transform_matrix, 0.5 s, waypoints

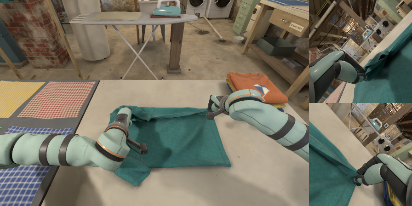R 616 -225 27, 17 1 -99, 99 0 17, 0, tips 12 33 105, 17 43 106, 3 40 106. L 564 92 43, 54 0 -84, -84 0 -54, 0, tips 11 -32 105, 14 -43 106, 4 -41 105. Base. Head 0 28. Camera 225 0 452, 72 0 -70, 0 -100 0
right matrix: -0.003 0.986 0.168 0.616 1.000 0.002 0.006 -0.225 0.006 0.168 -0.986 0.027; gripper: 0.000; thumb: 0.012 0.033 0.105; index: 0.017 0.043 0.106; middle: 0.003 0.040 0.106
left matrix: 0.000 -0.843 0.538 0.564 -1.000 0.002 0.004 0.092 -0.004 -0.538 -0.843 0.043; gripper: 0.000; thumb: 0.011 -0.032 0.105; index: 0.014 -0.043 0.106; middle: 0.004 -0.041 0.105
base: 0.000 0.000 0.000
head: 0.000 0.497

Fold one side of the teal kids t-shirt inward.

right matrix: -0.003 0.984 0.176 0.615 1.000 0.002 0.007 -0.225 0.006 0.176 -0.984 0.025; thumb: 0.014 0.045 0.100; index: 0.017 0.037 0.103; middle: 0.004 0.039 0.104
left matrix: 0.001 -0.836 0.548 0.560 -1.000 0.000 0.003 0.091 -0.002 -0.548 -0.836 0.038; thumb: 0.014 -0.050 0.098; index: 0.016 -0.031 0.101; middle: 0.004 -0.036 0.103
